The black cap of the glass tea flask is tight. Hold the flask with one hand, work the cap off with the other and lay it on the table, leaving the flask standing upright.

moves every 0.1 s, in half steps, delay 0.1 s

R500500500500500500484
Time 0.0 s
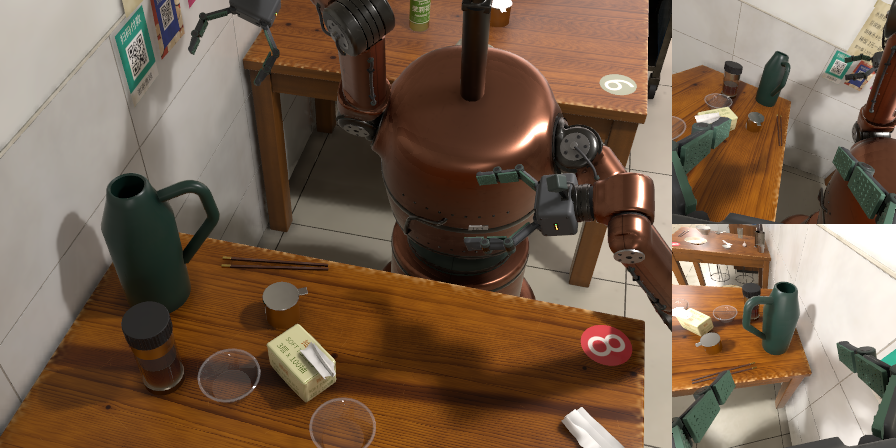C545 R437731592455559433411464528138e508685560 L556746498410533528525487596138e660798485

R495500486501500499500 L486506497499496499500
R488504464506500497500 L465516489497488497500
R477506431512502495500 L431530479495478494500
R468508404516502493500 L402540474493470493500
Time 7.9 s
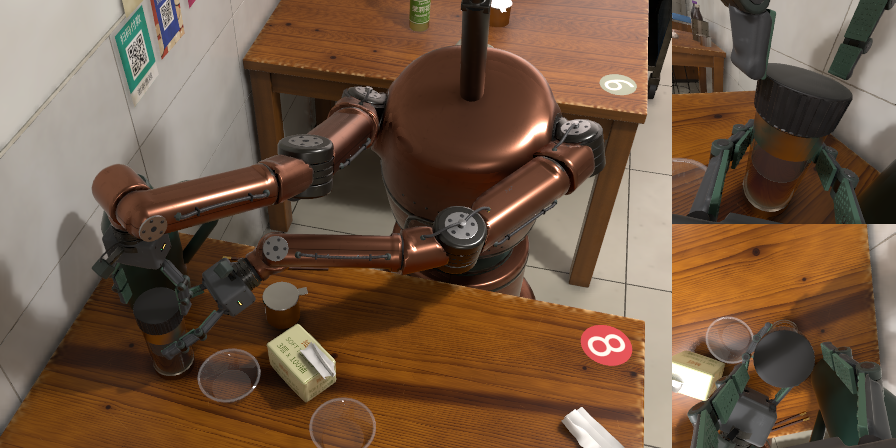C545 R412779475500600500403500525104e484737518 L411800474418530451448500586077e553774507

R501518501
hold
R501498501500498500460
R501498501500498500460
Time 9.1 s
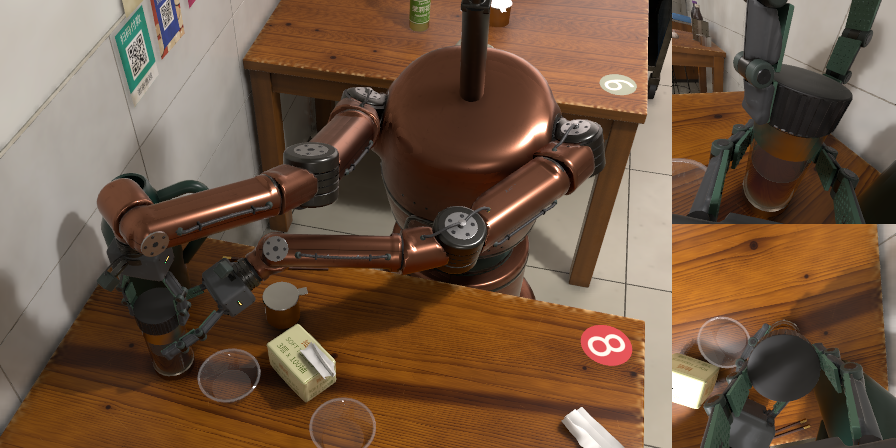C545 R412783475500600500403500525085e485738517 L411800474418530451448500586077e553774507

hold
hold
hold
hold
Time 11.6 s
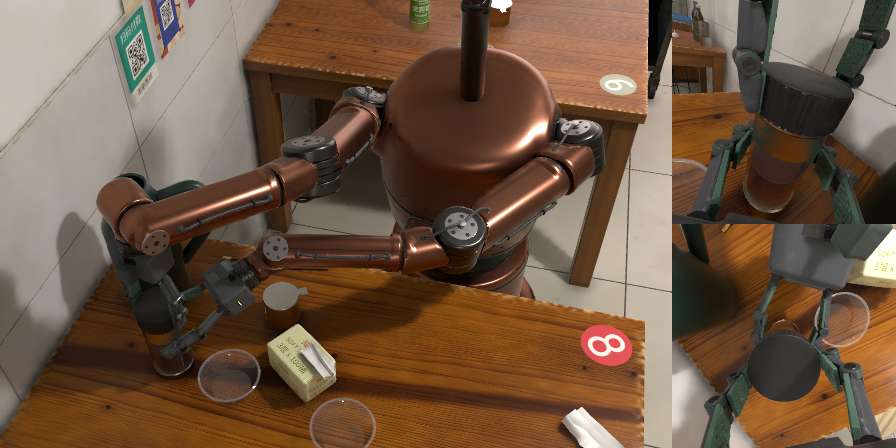C545 R412782475500600500595500469085e485734518 L411800474418530450448499585076e553775507

R501492501500366500500e497488506
R501492501500366500500e500492506
R501492501500366500500e500488503
R501492501500366500500e501490504 Le501500499
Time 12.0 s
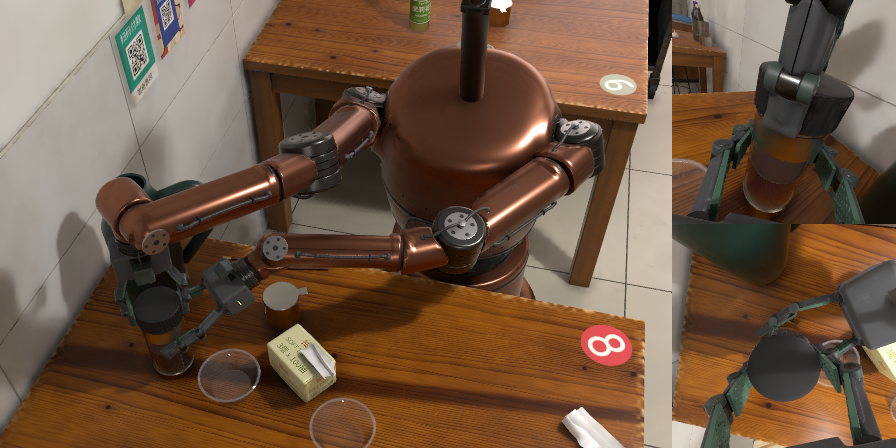C545 R412782475500600500589500545085e485733519 L411800474418530450448500585076e552775507

R501490501500366500500e498490507
R501488501499366501500e501486504
R503490503500370500500e498486504
R503490500500384500500
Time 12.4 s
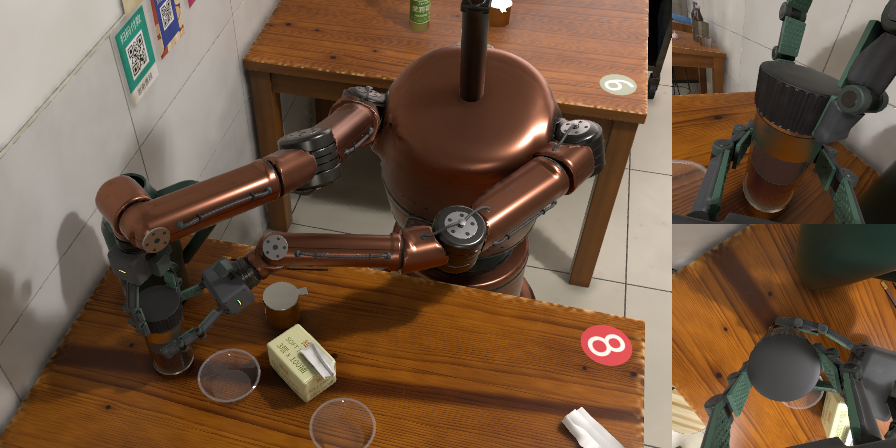C545 R412781475500600500531500595085e485731520 L411800475418530450448500585076e552774508

R500488500500404500500
R501486501499440501500
R501496501500470500500
hold
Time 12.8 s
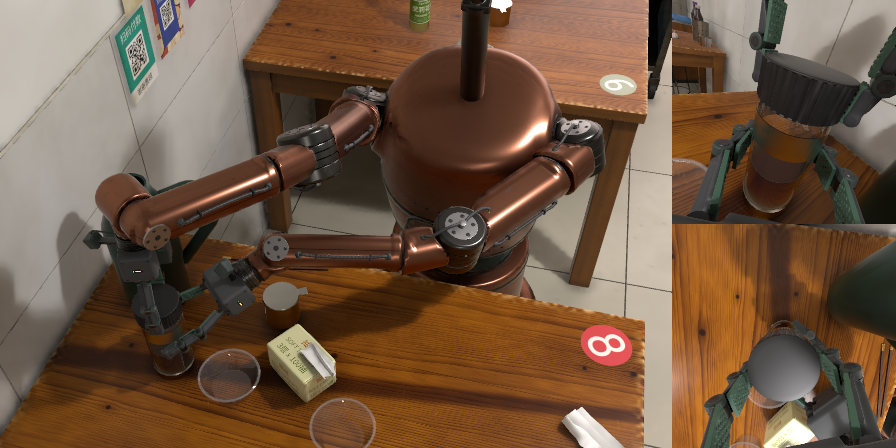C545 R412780475500600500488500599085e484730521 L411800474418530451448500585076e553775507

hold
hold
hold
R501486501
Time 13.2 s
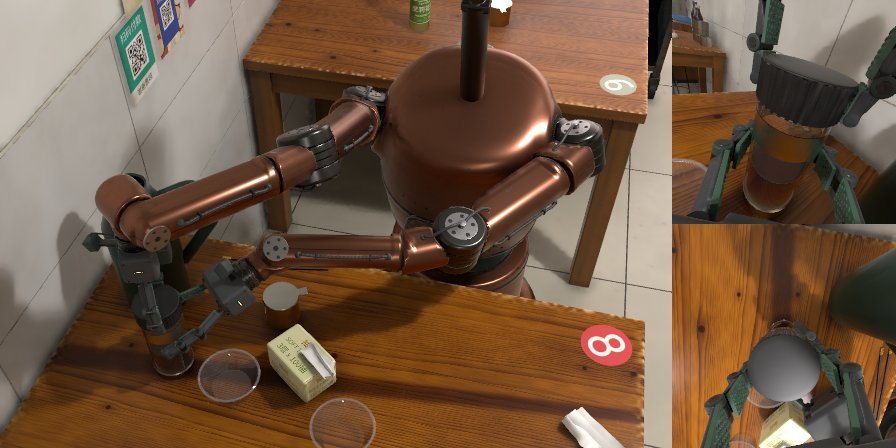C545 R412780475500600500486500599085e484730521 L411800474418530451448500586076e553775507

R501470501 L501498501500500500540
R503448503
R504434504499502501500
R511426509 L501500501
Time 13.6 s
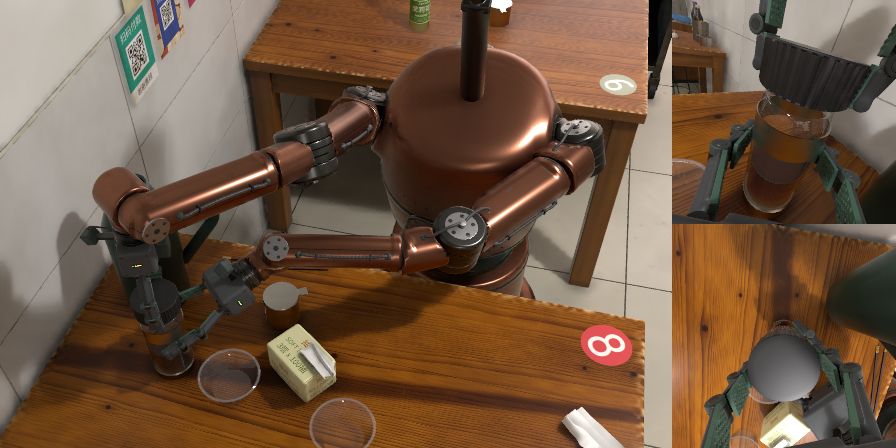C545 R412775475500600501487499599085e483729522 L411800474418530451448500585083e553775507

R516428515500504500500
R525442521
R529462525500506500500e535466508 L503498503
R530480527500506500500 L515494510
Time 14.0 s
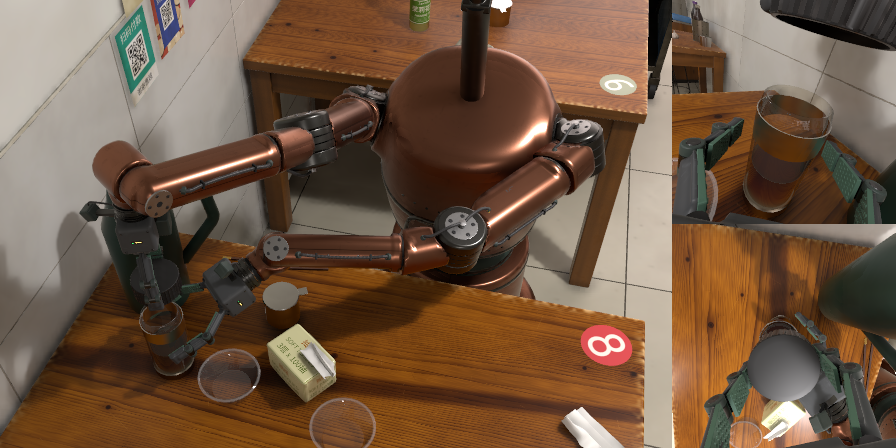C545 R415763478500600500489500599085e485723524 L411801475418530451448500586116e553775507

R532492528500506500500 L533486518
R533502529501506499500 L558478533
R534508528501506499500 L578472539
R539518532500508500500 L600468546501504499500
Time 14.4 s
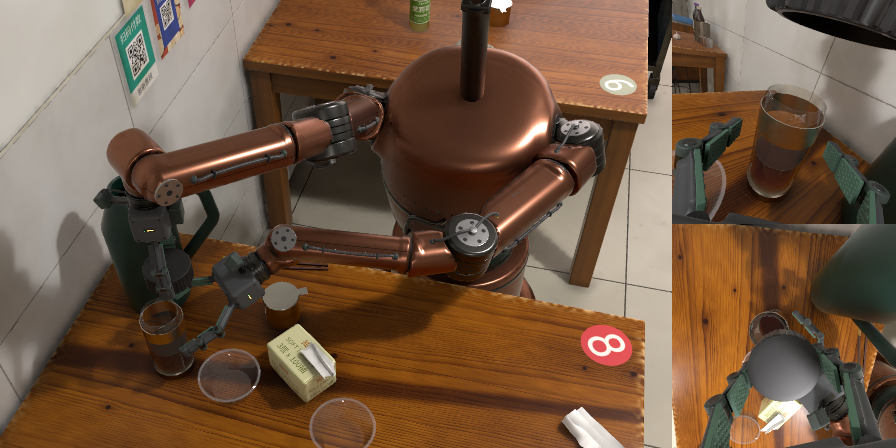C545 R420763482500600500493500600085e494719524 L419798479418529451448500586116e560775500

R543528537501508501500 L615466544503510494500e600476423
R547542541501508501500 L626466533508520488500
R551556543503508500500 L632470522509528481500
R549576544e580518489 L634474503511536476500
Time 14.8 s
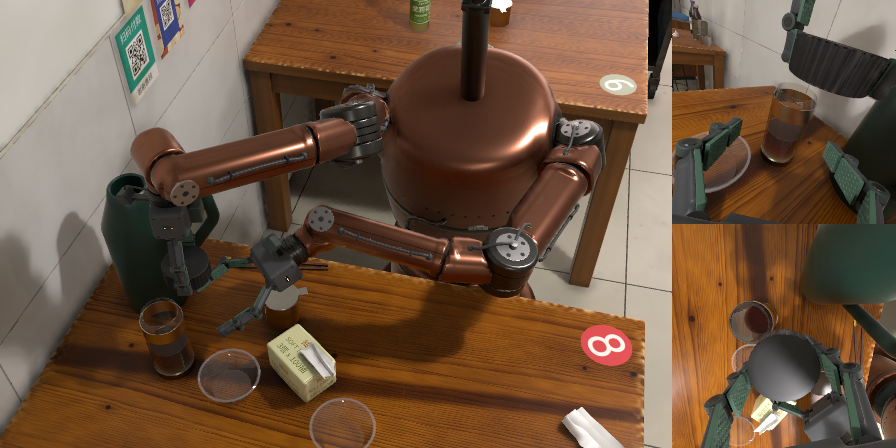C545 R428770489500600499498501600085e507720523 L439792485416535459456500590116e579770486

R547592541501506499500e575522490 L633474490509538475500
R541606538501506499500e566534485 L631472473508536476500
R536616532501506501500e553544481 L627468463508534479500
R526624522501506501500e539552477 L623464453506530483500
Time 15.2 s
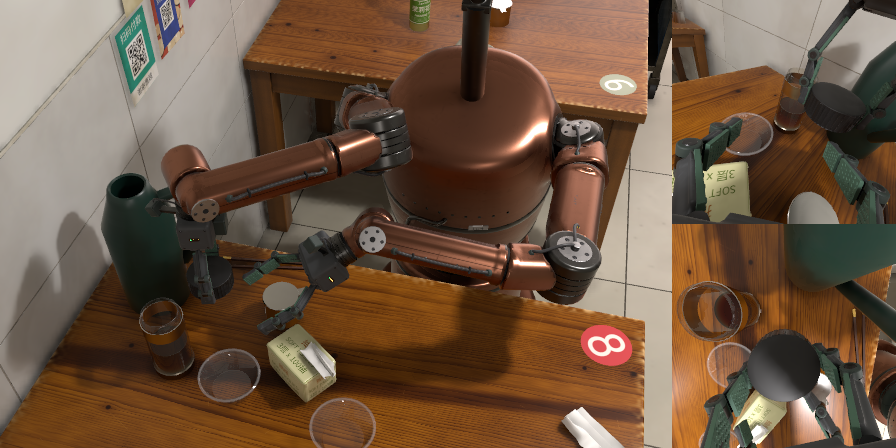C545 R435787495500600499501501600085e519725520 L462789482415548478475501597116e603763478

R518624516e532550478 L619462446505524485500
R512614510e518548478 L607462447503518489500
R507604507500502500500e506546480 L591462451502512493500
R504588504e501540483 L568470458
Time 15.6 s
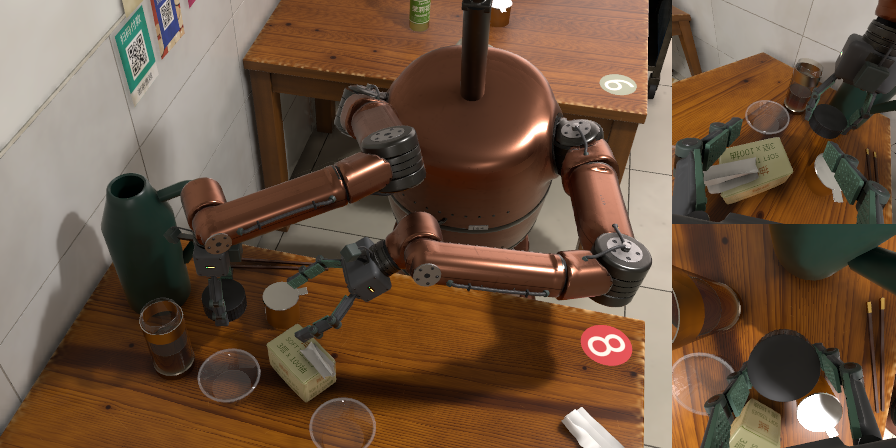C545 R438808497500600500503500600085e522733517 L480782473417555489487500599116e620763475

R501572501e500536486 L551476466
R499552501e499526490 L529484481
R499536501e500516494
R500524500 L504496499
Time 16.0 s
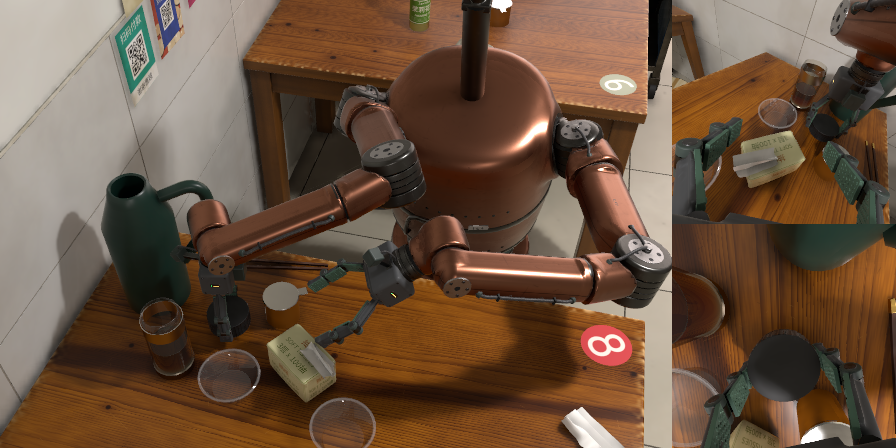C545 R438818497500600500503500600085e522738515 L487779469417555490488500599116e626763475

R501516501
hold
hold
hold
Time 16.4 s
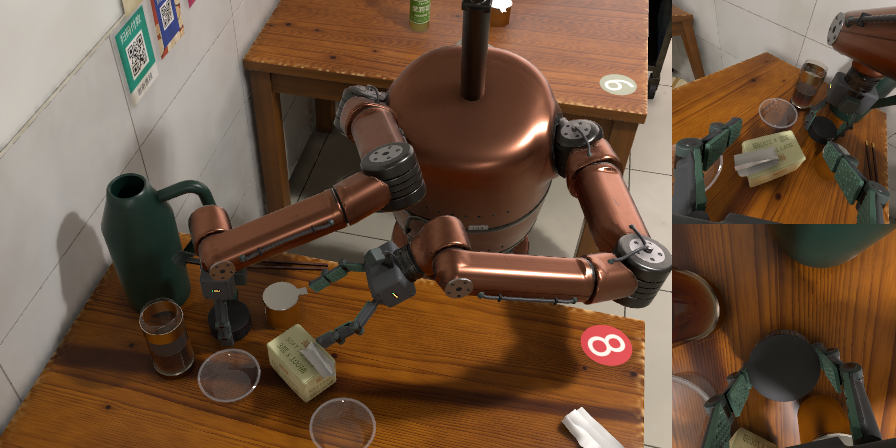C545 R438821497500600500503500600085e522739514 L487779469417555490488500599116e626763475

hold
hold
hold
R500500500
hold
hold
R499500501500500500521
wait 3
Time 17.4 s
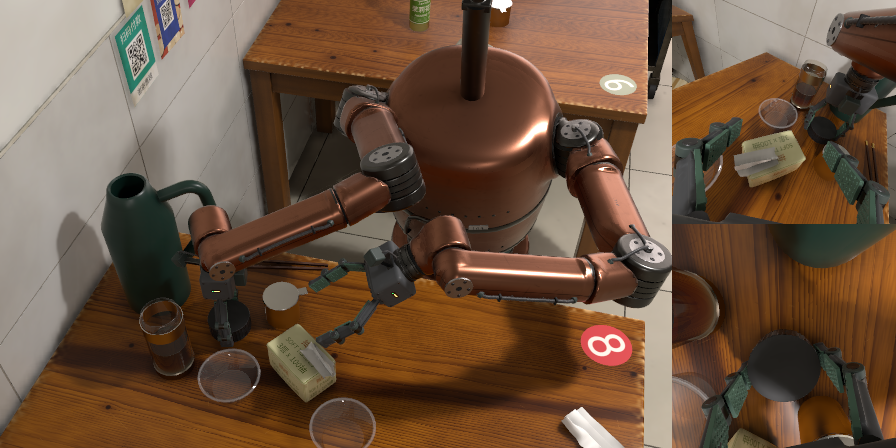C545 R438821498500600500503500600096e522739514 L487779469417555490488500599116e626763475

hold
hold
R500494500
R500482500
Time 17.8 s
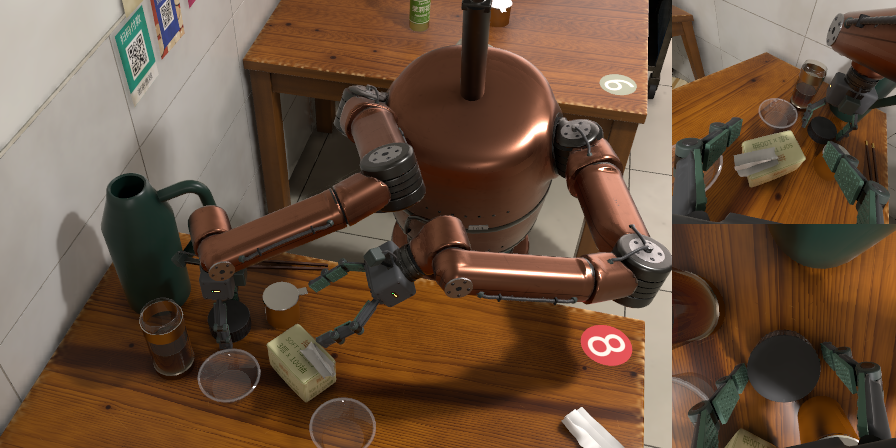C545 R438821498500600500503500600106e522739514 L487779469417555490488500599116e626763475

R500460500
R501434501
R502408496497502503500
R499386487491502508500e522446526
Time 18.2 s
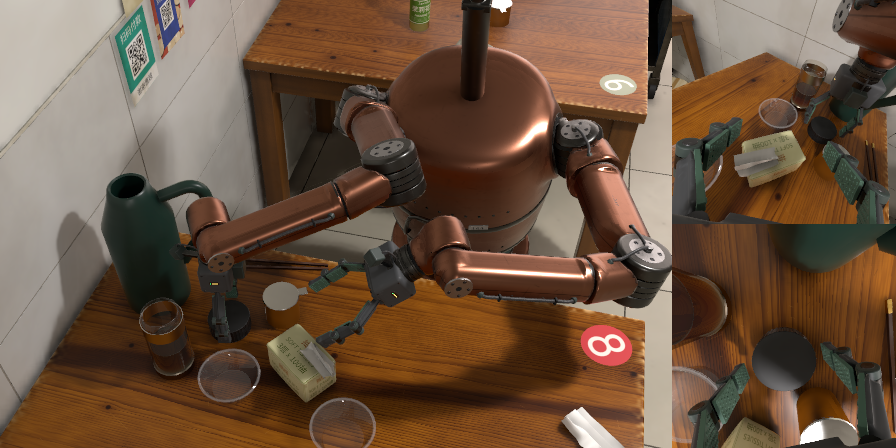C545 R438811497499600500504500600106e523735516 L487779469417555490488500599116e626763475

R500376473487502512500e526448528
R500374459487500515500e526452528
R500386445487500515500e520464522
R499398438488500514500e509468519
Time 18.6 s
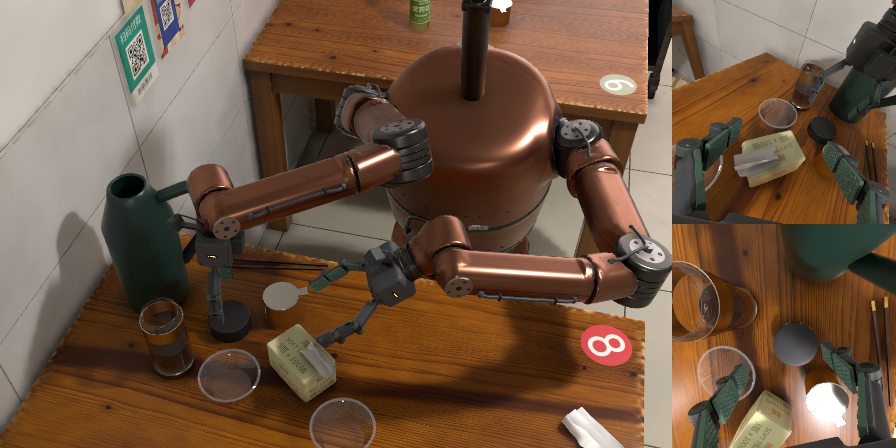C545 R438791491491599492504508600106e527727520 L487779469417555490488500599116e626763475

R499416438488502511500e500478511
R499434446491500508500
R500456462494500505500
R501476480
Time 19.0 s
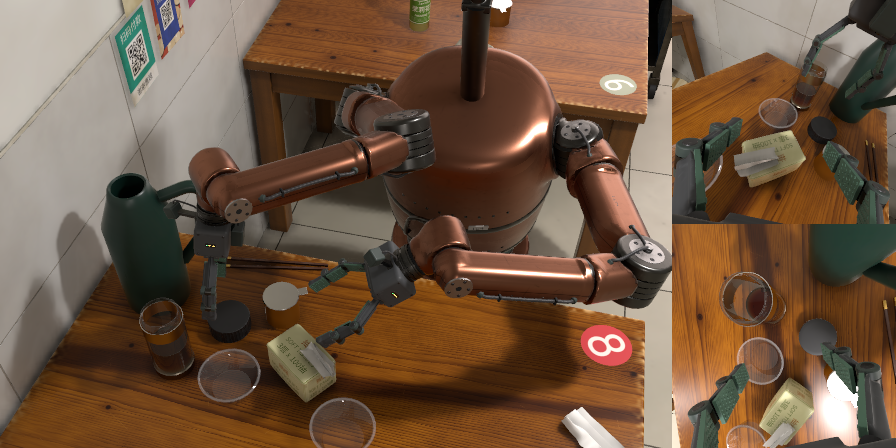C545 R437778481486598487504513599106e527724522 L487779469417555490488500599116e626763475

R500490492
hold
hold
hold
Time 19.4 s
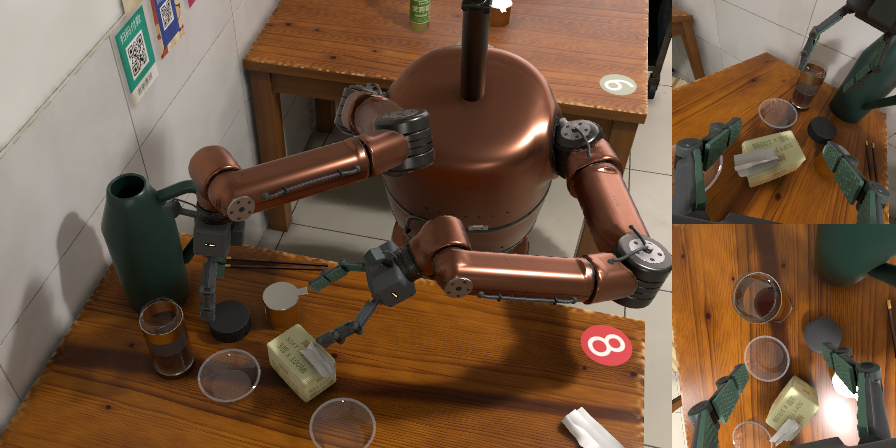C545 R437777480485598487504514599106e527724522 L487779469417555490488500599116e626763475

hold
hold
hold
hold
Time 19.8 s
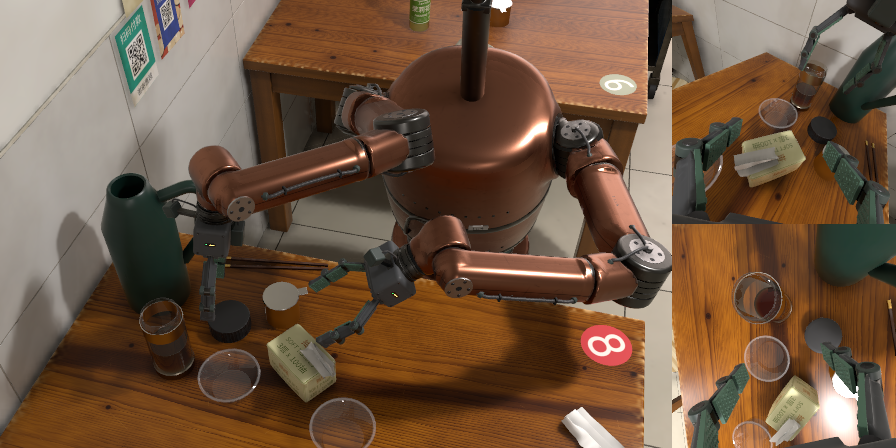C545 R437777480485598487504514599106e527724522 L487779469417555490488500599116e626763475

hold
hold
hold
hold
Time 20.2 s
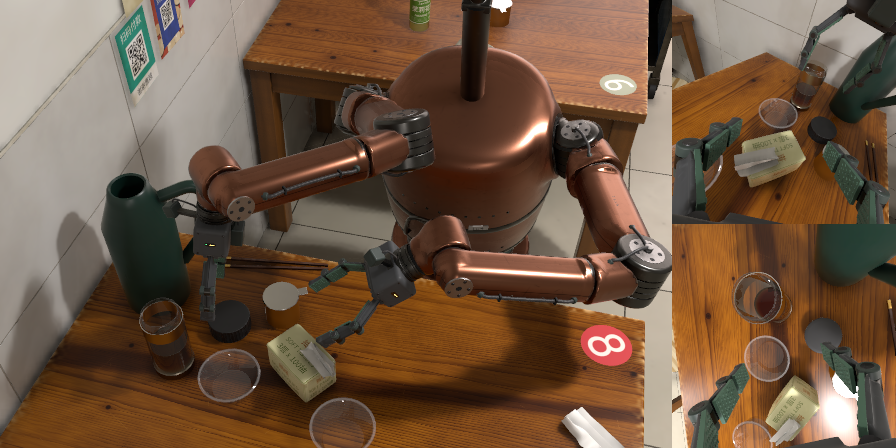C545 R437777480485598487504514599106e527724522 L487779469417555490488500599116e626763475

done
